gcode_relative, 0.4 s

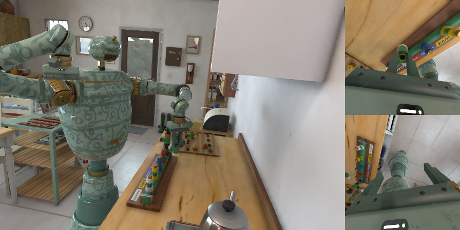R 252 -331 442, 0 0 -100, -50 -87 0, 110. L 445 159 184, 0 1 -100, -48 -88 -1, 22. Base. Camera 999 -735 619, -53 80 -26, 82 57 8

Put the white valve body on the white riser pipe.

T2 G91 G1 X15.8 Y-92.7 Z12.8 A-0.3 B-0.3 C9.0 S0.3
